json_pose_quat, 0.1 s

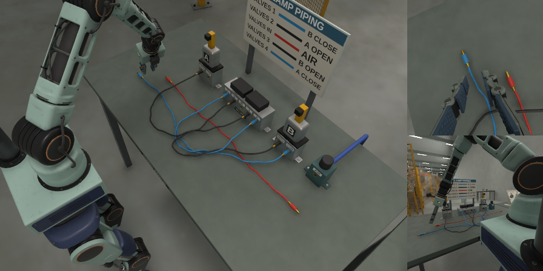R 495 345 98, 5 42 -91, 99 -12 0, 30. Base. Camera 79 -606 1008, 35 47 -81, 80 -59 0
{"arm": {"position": [0.495, 0.345, 0.098], "rotation": [0.144, -0.730, -0.649, -0.159], "gripper": 0.030}, "base": [0.000, 0.000, 0.000]}

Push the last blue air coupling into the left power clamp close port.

{"arm": {"position": [0.487, 0.382, 0.070], "rotation": [0.153, -0.691, -0.689, -0.155]}}
